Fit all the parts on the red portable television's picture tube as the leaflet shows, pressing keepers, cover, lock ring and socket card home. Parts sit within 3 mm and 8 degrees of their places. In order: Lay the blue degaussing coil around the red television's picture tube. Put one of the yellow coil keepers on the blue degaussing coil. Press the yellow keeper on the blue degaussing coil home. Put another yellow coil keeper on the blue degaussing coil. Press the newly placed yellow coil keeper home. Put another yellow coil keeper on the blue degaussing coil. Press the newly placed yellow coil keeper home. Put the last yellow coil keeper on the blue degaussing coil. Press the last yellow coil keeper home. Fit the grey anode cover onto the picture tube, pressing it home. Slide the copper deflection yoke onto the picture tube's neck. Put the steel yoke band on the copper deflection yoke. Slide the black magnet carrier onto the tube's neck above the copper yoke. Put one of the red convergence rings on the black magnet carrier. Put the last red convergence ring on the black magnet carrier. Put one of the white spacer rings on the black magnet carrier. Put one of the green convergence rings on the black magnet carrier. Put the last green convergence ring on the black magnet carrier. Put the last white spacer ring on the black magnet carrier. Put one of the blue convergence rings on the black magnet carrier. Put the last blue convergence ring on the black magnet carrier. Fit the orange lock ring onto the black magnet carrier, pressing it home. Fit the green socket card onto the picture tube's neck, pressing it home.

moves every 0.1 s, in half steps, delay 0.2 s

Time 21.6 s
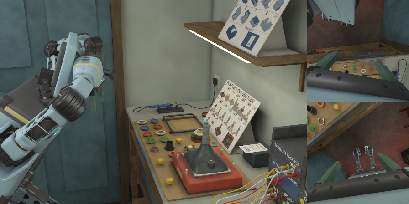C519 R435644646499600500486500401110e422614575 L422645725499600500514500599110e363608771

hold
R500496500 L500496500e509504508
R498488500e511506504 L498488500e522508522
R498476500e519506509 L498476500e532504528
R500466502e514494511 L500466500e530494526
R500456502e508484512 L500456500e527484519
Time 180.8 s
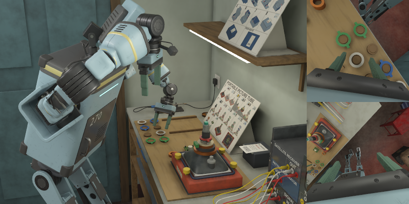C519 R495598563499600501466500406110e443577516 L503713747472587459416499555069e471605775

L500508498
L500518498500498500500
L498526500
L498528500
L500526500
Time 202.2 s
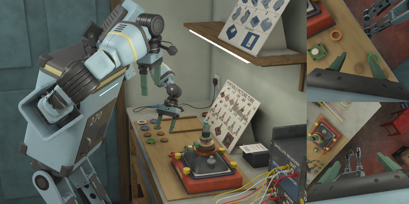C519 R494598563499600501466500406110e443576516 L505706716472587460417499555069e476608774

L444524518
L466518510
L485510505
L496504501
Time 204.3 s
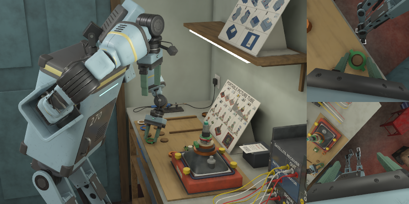C519 R494598563499600500466500406110e443576516 L489721722471587460417498556051e476609774

L500500500500500500490
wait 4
L505486495
L513472486
L524460468
L536450448
L547444438
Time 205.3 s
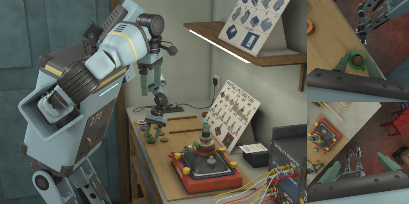C519 R494598563499600500466500406110e443576516 L490718721471587460417498556051e475608774

L550442432498500500500
L550440432
L550440432
L552438433
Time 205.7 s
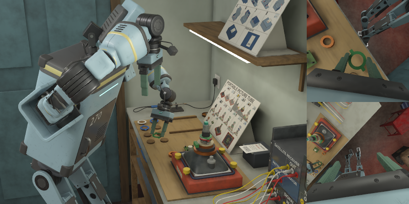C519 R494598563499600500466500406110e443576516 L500706708471587460417498556051e477609774

L552436433
L552436433
L550436432
L549436434
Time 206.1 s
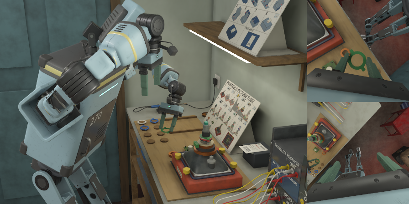C519 R494598563499600500466500406110e443576516 L511693693471587460417498555051e482620772

L549436434e567564446
L550436432e574554435
L550438430500500500500e575542427
L552440431
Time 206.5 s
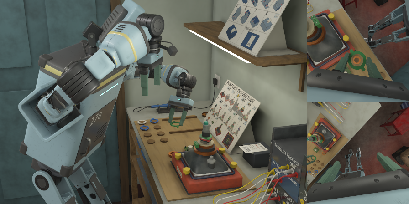C519 R494598563499600500466500406110e443577516 L522678678471587459417498555051e494636763

L552442431
L552444429500500500500
L555448427
L557456425
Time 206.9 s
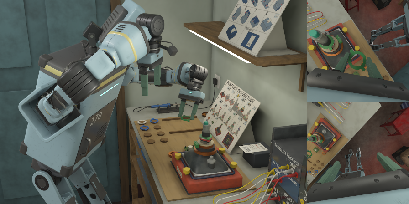C519 R495598563499600500466500406110e443577516 L534665663471587460417498555051e511643746

L557466425
L549484434
L539504446
L522526470
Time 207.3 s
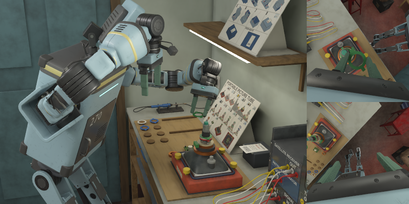C519 R495598563499600500466500406110e443577516 L546655647470587460417497556051e523641726

L510542488
L504550499
L500550500
L500542502
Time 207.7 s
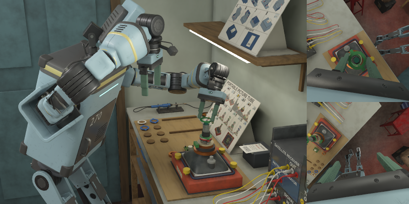C519 R495598563499600500466500406110e443577516 L552659639471587460417498556051e526642718

L500534502
L500518502
hold
hold
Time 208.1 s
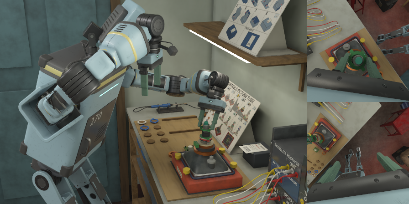C519 R495598563499600501466500406110e443577516 L552669639471587460417498555051e524646719

L500502500
L500504500
L500504500
L500504500
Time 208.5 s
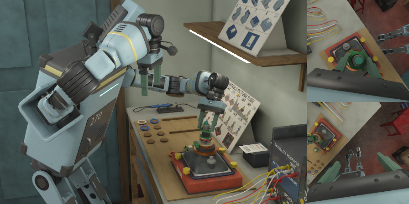C519 R494598563499600501466500406110e443577516 L552670639471587460417498556051e524646719

L500506500
L500508500
L500508500
L500508500
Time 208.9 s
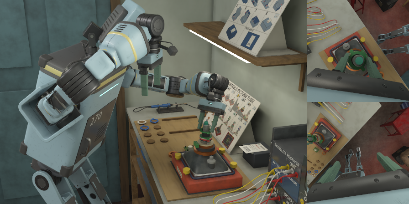C519 R494598563499600501466500406110e443577516 L552671639471587460417498556051e524647720

hold
L500502500
hold
hold
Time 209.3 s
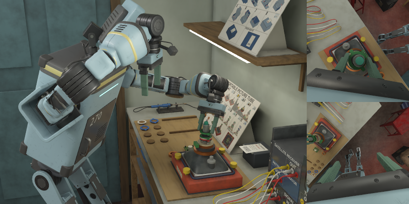C519 R494598563499600501466500406110e443577516 L552672639471587460417498555051e523647720

L500508500
L500514500
L498516500
L500512500
L500510500
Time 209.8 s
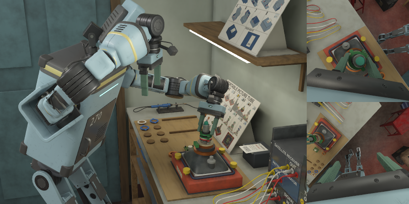C519 R494598563499600501466500406110e443577516 L552674639471587460417498555051e523648720

L500508500
hold
hold
L500500500500500500515
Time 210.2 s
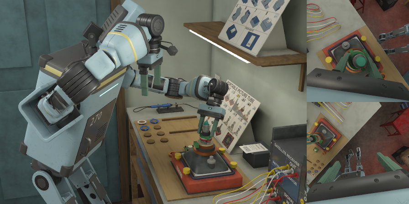C519 R494598563499600500466500406110e443577516 L552676639471587459417498555051e523649720

hold
hold
hold
hold
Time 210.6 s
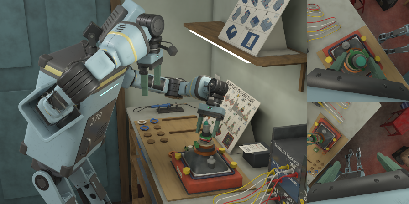C519 R494598563499600501466500406110e443577516 L552676639471587459417498555066e523649720

hold
L505488507
L509472516
L512458523
L510454531
L500468545
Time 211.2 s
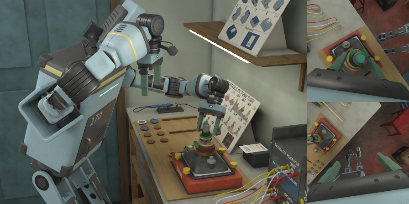C519 R495598563499600501466500406110e443577516 L553673641471587459417498555066e523648721

L486488561
L475504579
L468512592500500500503
L465516597
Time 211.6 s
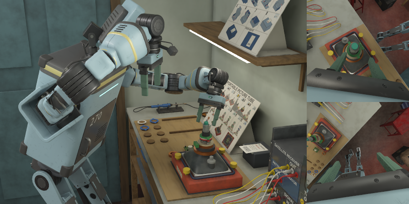C519 R495598563499600501466500406110e443577516 L552666650471587459417498555066e521644728

L464520595
L462524594
L462526594500500500503
L460528594500500500503
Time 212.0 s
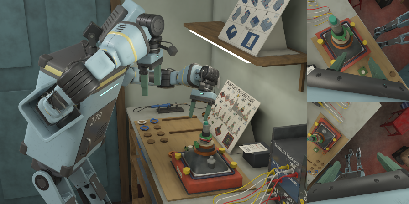C519 R494598563499600501466500406110e443577516 L545670671471587459417499555066e510643747

L460528592
L458530590
L457532587
L456534589
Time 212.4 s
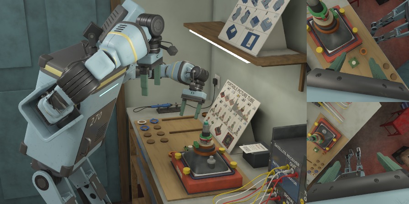C519 R494598563499600501466500406110e443577516 L536676692472587459417499555069e494633765

L456534589
L455532587e448420515
L452534589e451434509
L451534586e458444504
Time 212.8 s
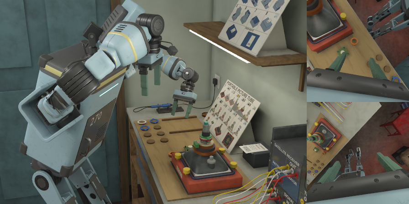C519 R494598563499600501466500406110e443577516 L526683711472587459417499555069e479613773

L451534586502500500500e465456501
L449534586
L449534584
L447534586
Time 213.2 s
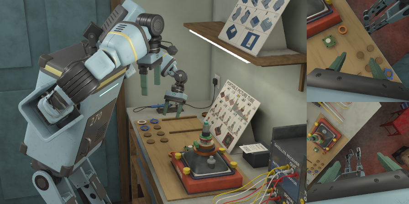C519 R494598563500600501466500406110e443577516 L515690730472587459416499555069e470601774

L445534585
L445532583
L445532583
L442532580
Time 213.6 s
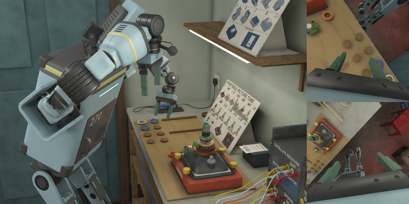C519 R494598563499600501466500406110e443577516 L504698749472586458416499555069e465596774

L439530582
L439528582
L440528578
L444526571
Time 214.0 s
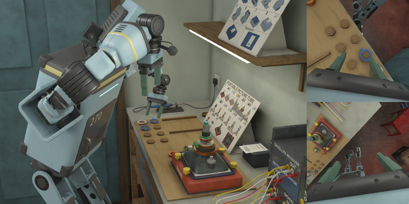C519 R495598563499600501466500406110e443577516 L491704767472586458416499555069e462596775

L450522562
L463520544
L477516526
L490510512
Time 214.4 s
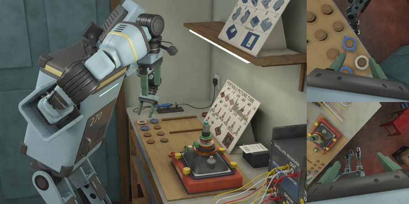C519 R494598563499600501466500406110e443577516 L478710783472586458416500555069e461600776

hold
hold
hold
L500508498500498500500
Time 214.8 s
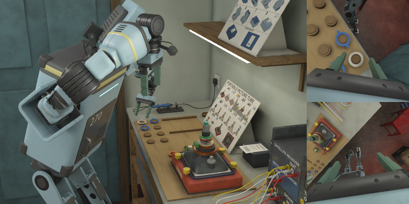C519 R494598563499600501466500406110e443577516 L475712786472586458416500555069e461602776

L501518496
L501528496502498500500
L500530498
L500526498
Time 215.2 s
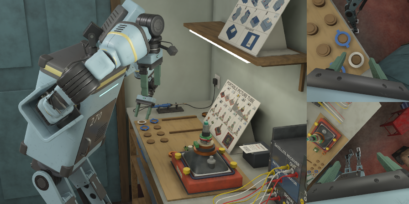C519 R494598563499600501466500406110e443577516 L475715786472587458416499554069e462603776

L500520500
L500512500500500498500
hold
hold
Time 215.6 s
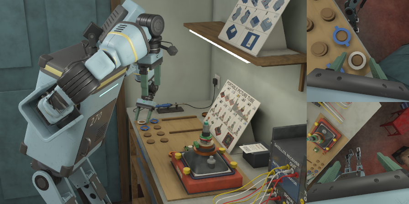C519 R495598563499600501466500406110e443577516 L475720786473587459416499554069e464607777

L500500500500500500460
L500500500500500500460
L500500500500500500460
L500500500500500500460
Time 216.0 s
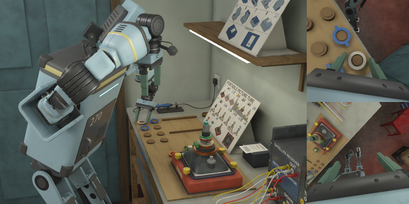C519 R494598563499600501466500406110e443577516 L475720786473587459416500554059e464607777

L500500500500500500490
L500500500500500500490
L500500500500500500490
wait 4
L503482496
L506464489
L516450468e474460497
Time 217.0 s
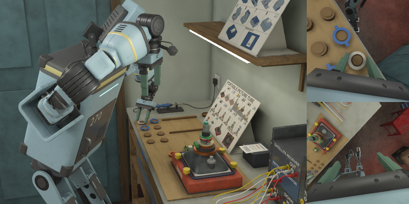C519 R495598563499600500466500406110e443577516 L475720785473587459416500554051e464607777

L529442446
L538442430
L542446418
L545450413
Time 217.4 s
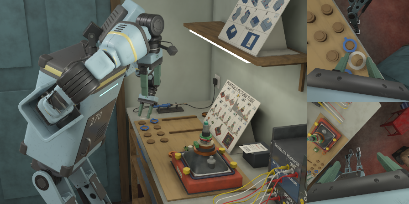C519 R494598563499600500466500406110e443577516 L480709777473587459416499554051e459598776

L547452413
L548454411498500500500
L546454409
L546454411
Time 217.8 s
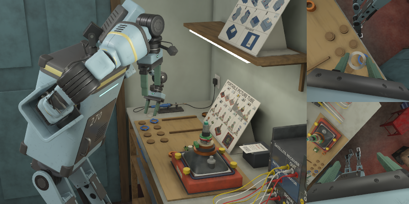C519 R494598563499600500466500406110e443577516 L490698758473587459416499554051e458590773

L545456413
L546456411
L548456409498500500500
L548456411
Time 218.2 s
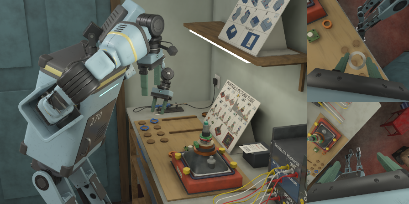C519 R494598563499600500466500406110e443577516 L500688738473587460416499554051e461586771

L546458411
L546458411
L546458409
L546458411
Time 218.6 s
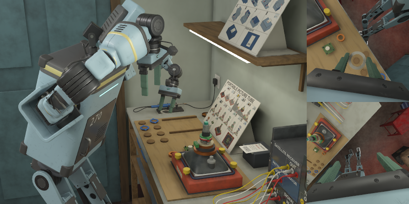C519 R494598563499600500466500406110e443577516 L512677716473587460416499554051e469591771

L543460415498500500500
L536468431
L529478446
L525480456e541650488
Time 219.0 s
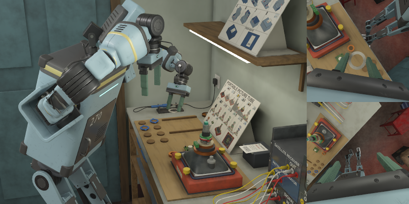C519 R495598563499600500466500406110e443577516 L520669700472587460416499555051e478602772

L524482460e547650468
L528478450
L533474435
L537472422
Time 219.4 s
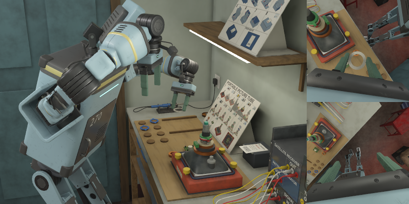C519 R495598563499600500466500406110e444577516 L526665690473587459416499554051e487631769

L541470412e583522418
L544468407e579494419
L547470405e573482418
L549476405498502500500e567482415
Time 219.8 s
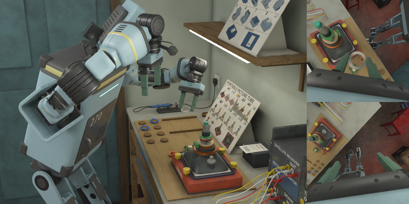C519 R495598563499600500466500406110e444577516 L534659673472587460416498555051e505646751

L549482403e559476418
L549488405e549478416
L542498416
L536512431
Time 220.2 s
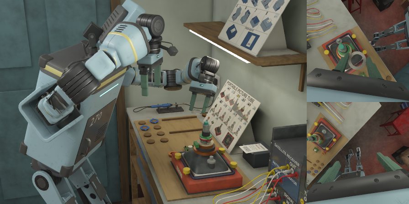C519 R495598563499600500466500406110e444577516 L545654652471587460417498556051e520641732

L522528457
L510542481
L503550496
L500550502
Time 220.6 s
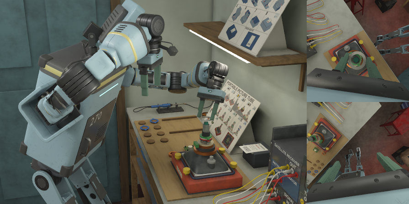C519 R495598563499600501466500406110e443576516 L552658639472587460417499555051e526641718

L500544502
L500534500
L500518500
hold
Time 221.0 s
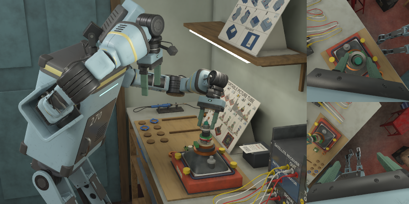C519 R494598563499600500466500406110e443576516 L552668639472587460417499555051e524645719

hold
L502502502
L502504502500498498500
L500504500
L500504500
